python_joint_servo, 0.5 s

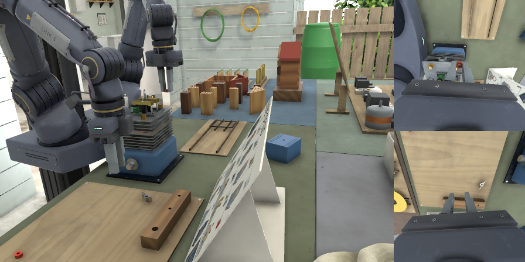R joints 10 23 -1 101 -24 55 -14, 446 -317 154, 0 0 -100, -30 95 0, 25. L joints -29 17 8 110 -20 67 -37, 344 61 242, 0 1 -100, 99 11 0, 14. Torso joints 524. Base. Camera 926 -806 462, -45 82 -34, 88 47 -5
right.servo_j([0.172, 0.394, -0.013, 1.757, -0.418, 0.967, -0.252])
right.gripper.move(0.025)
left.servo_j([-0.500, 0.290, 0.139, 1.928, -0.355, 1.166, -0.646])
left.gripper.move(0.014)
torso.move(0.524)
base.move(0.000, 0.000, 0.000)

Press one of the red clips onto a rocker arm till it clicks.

right.servo_j([0.172, 0.393, -0.012, 1.757, -0.418, 0.968, -0.252])
left.servo_j([-0.693, 0.379, 0.166, 1.778, -0.300, 1.272, -0.443])
left.gripper.move(0.000)
